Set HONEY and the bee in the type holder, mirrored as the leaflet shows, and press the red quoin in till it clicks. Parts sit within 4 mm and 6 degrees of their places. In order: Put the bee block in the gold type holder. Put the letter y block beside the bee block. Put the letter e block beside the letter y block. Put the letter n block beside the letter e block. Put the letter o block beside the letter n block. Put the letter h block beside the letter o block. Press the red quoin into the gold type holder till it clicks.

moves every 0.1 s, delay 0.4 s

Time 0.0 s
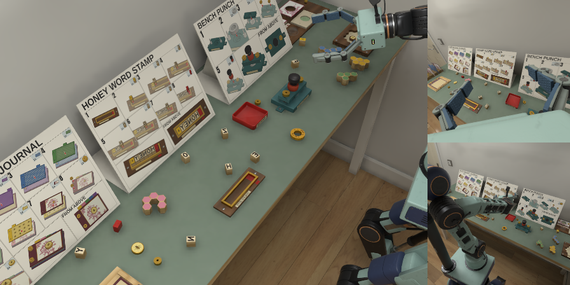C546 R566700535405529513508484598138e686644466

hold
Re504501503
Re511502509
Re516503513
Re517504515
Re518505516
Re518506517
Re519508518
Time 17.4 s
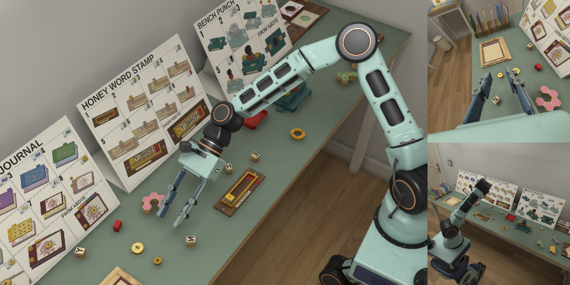C546 R473763434451561438422500562039e581673491

B508538495
B508537495
B508536496
B508535496
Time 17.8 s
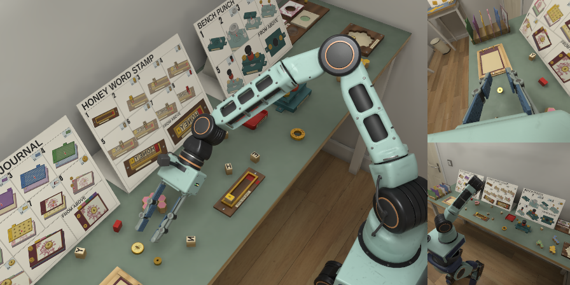C546 R461763424450561439423500564039e570673479

B508534496
B507533496
B507532497
B506530497
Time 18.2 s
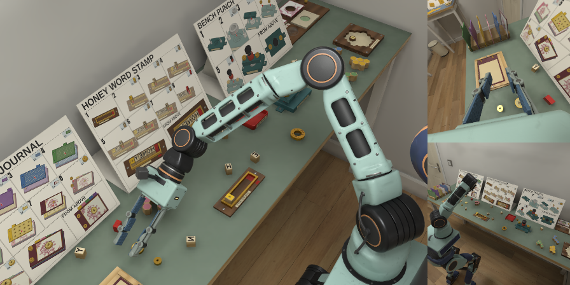C546 R449763414449561439424500565039e559673468

B506528497
B506526497
B505524497
B505522497
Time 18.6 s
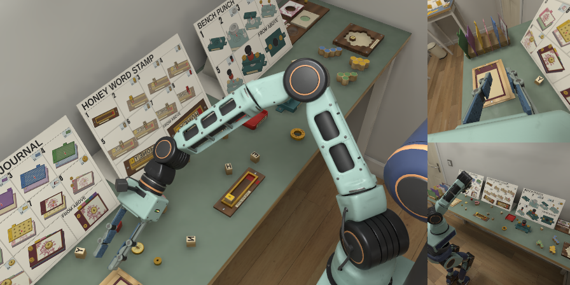C546 R439763405448561440424500565039e549673458

B504520497
B504517498
B503515499
B503512499
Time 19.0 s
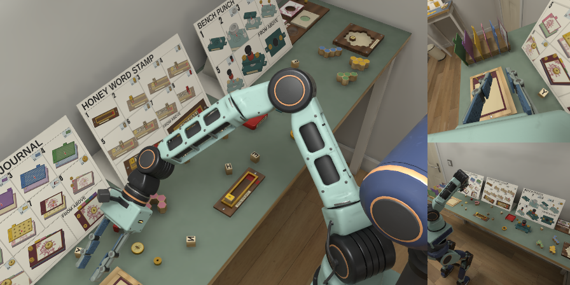C546 R430763399448561441425500566039e541673450

B502510499
B502507499
B501505499
hold
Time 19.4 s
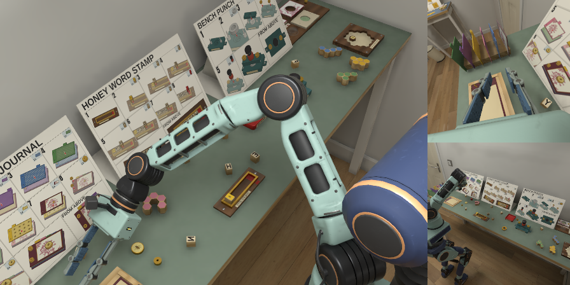C546 R424763394447561441425500567039e535673445

hold
hold
hold
hold
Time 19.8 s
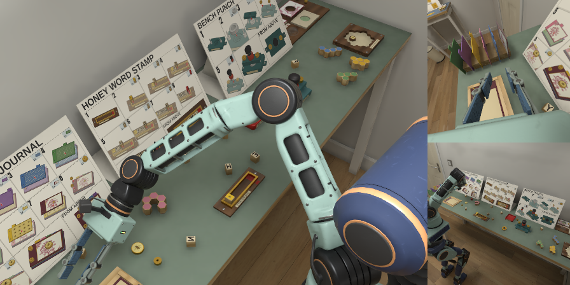C546 R422763392447561441426500567039e533673442

R503495500500503500500
R508490500500506500500
R516482501500511500500
R521474503500517500500
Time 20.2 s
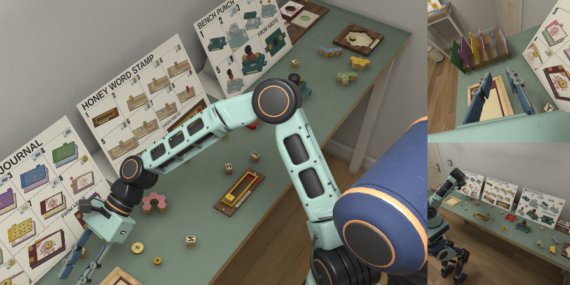C546 R422763392447561441426500567039e533673442

R525468507500523500500
R527467510500526500500
R526470514500528500500
R523474516500528500500
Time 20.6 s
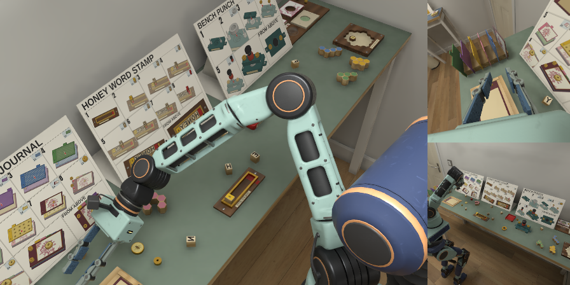C546 R426757393439561449435500576039e540668441

R519477519499528500500
R517480521499528500500
R513485523500529500500
R510490522500529500500
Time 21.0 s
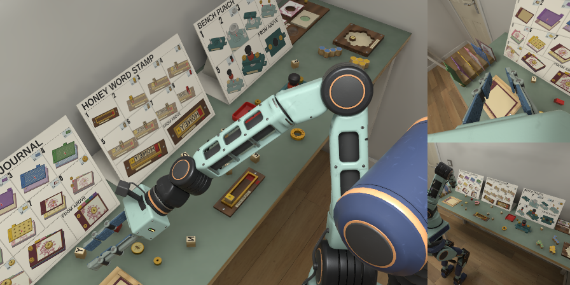C546 R438743398424561477471499596039e561654429

R508494521500529501500
R506498520500529500500
R502502518500530500500
R498506516500530500500
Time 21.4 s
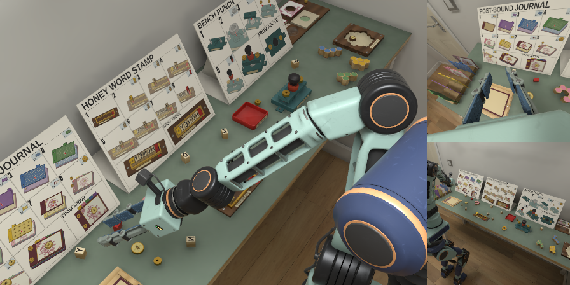C546 R445736407422561511514500599039e573645410

R494509512501528500500
R491513510501528500500
R486518506501528500500e441523428
R481523502500529500500
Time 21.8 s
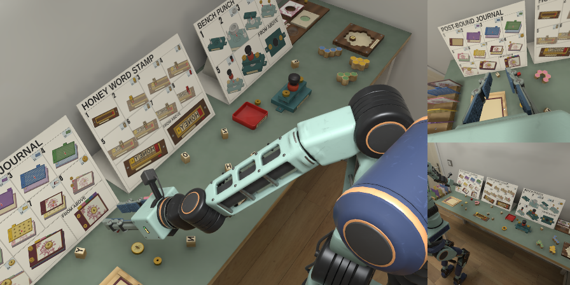C546 R448736416434561544555500583039e566640393

R475529497500529500500
R470534492500529501500
R465538487500527501500
R462537484500525500500e434556503
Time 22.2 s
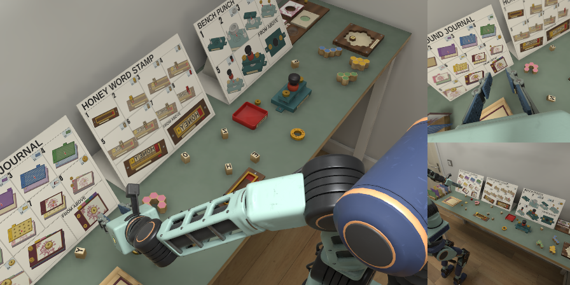C546 R443743420458560568585499553039e544645361

R464533483499521500500e442551520
R467528486499516501500e452548525
R474520489500511501500e466541521
R479514491500508501500e475535517
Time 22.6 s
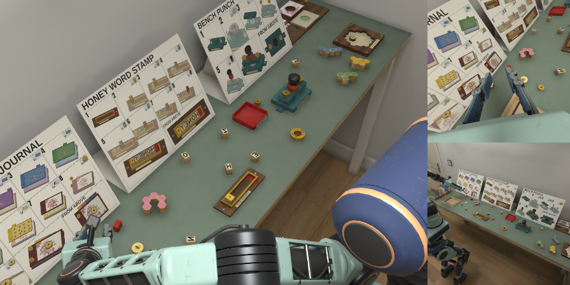C546 R429758416491560580599499512039e513666346

R484508494500505501500e484526512
R490506496500503501500e490518508
R495502498
hold
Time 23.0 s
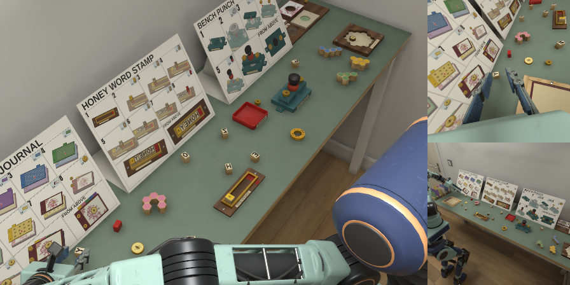C546 R417770409510560579599499488039e491689355

hold
R500500500
hold
R500502503
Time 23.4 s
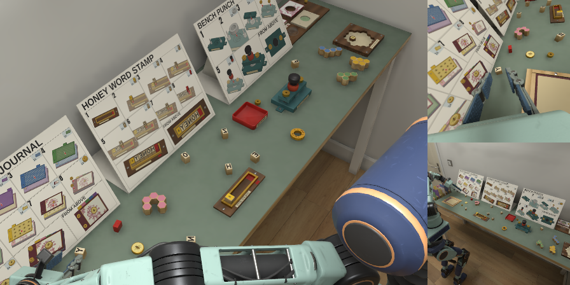C546 R413772408514561578599500483039e486698359

R500506507
R500512515
R501517522
R503519525
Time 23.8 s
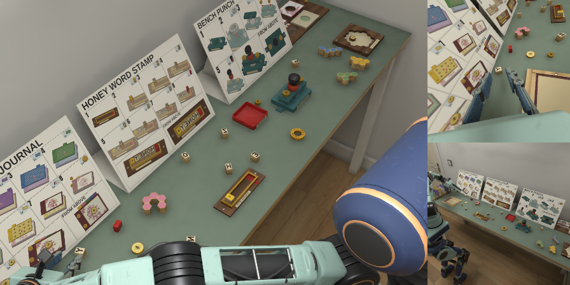C546 R413773408513561578599500484039e486697359

R503519524
R503516521
R502513517
R502508511
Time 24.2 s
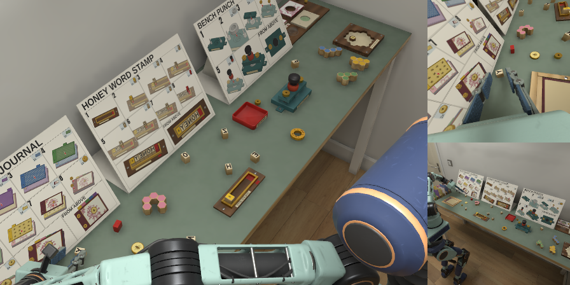C546 R414778415513560579599500484039e485699361

R501505506
R501502503
hold
hold
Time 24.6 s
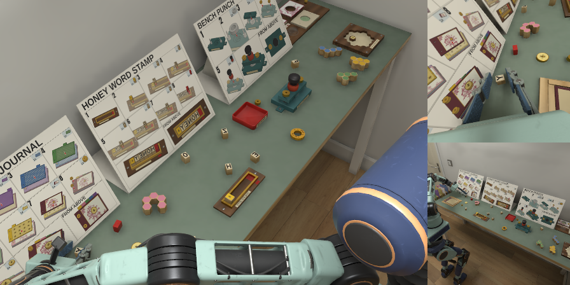C546 R415785424513561578599500484039e483701365

hold
R500500499500500500473
hold
hold
hold
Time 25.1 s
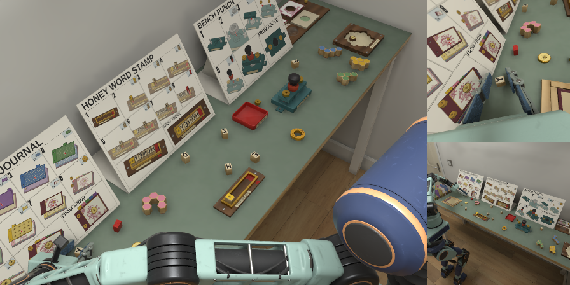C546 R415786425513561579599500484039e483701365

hold
hold
hold
R500495500
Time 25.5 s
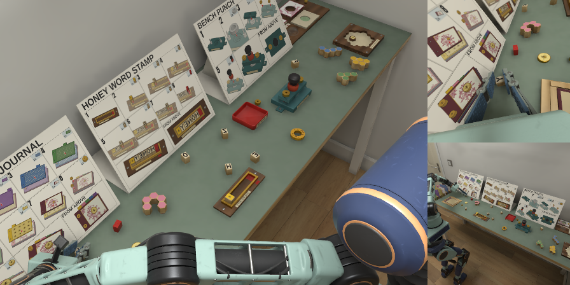C546 R415786425513561579599500484023e483701365

R501488501
R506476503500501500500
R513467506500502500500
R526465512500504500500
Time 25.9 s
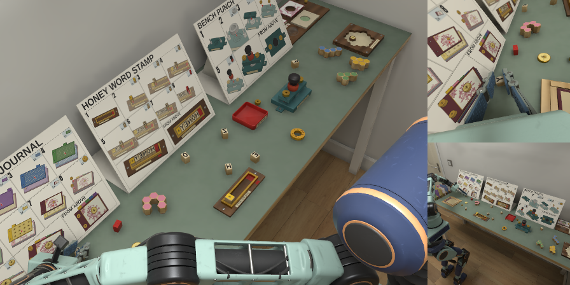C546 R415786425513561579599500484022e483701365

R539470518500506500500e520461501
R549482524500507500500e522463502
R555493526500508499500
R558500527500508499500
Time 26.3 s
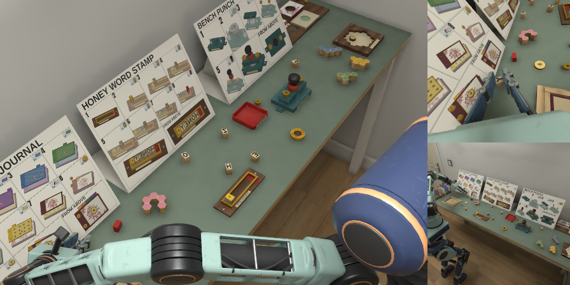C546 R418776426514561578599500483022e486693366

R557500527500508499500
R559500528500508499500
R558500527500508500500
R557500527500508500500
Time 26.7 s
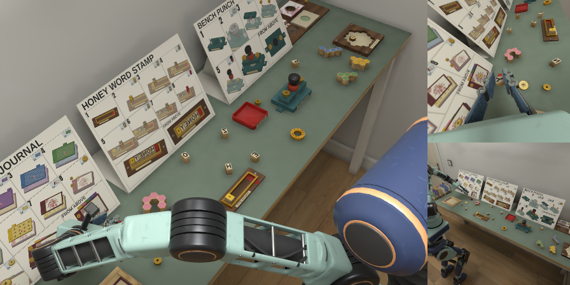C546 R438768436520561577597501474022e495677367

R557500527500508499500e514486508
R558500527500508499500e513488508
R559500527500508500500
R558500527500508500500
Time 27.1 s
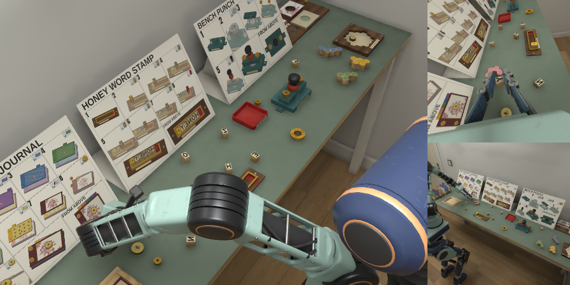C546 R463768448529561574593501463022e504666372

R556500526500508500500
R549499523500507500500
R542500520500506500500
R531505515500504499500
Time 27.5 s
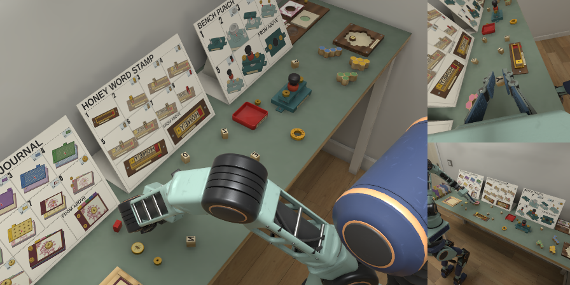C546 R489768460537561570588500453022e510660376

R519510509500502499500
R509512504
R502510501500501500500
R500506499
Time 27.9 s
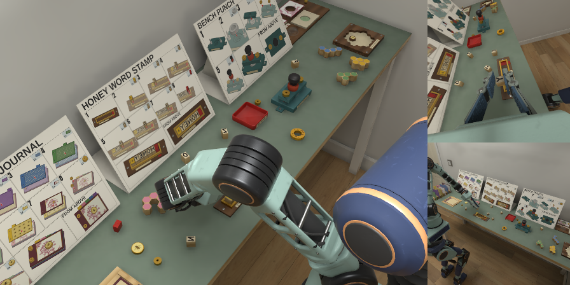C546 R511768471544561566583501444022e514657382

hold
hold
hold
R499501500
